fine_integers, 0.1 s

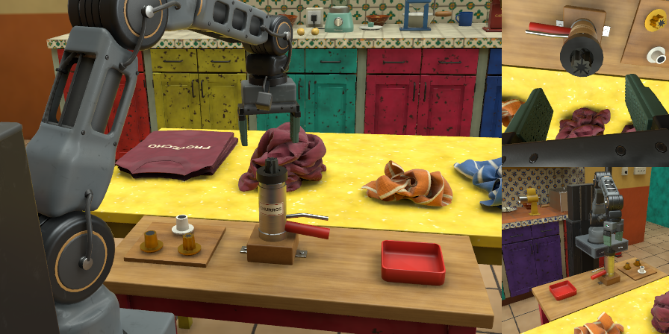R 499 -199 241, 1 0 -100, -29 96 0, 84. Base. Camera -501 -379 564, 91 20 -35, 20 -98 -3
49884,-19936,24071,-4518,31004,16,8401,0,0,0

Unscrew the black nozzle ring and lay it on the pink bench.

49372,-20102,23164,-4541,30998,14,8001,-1,0,0
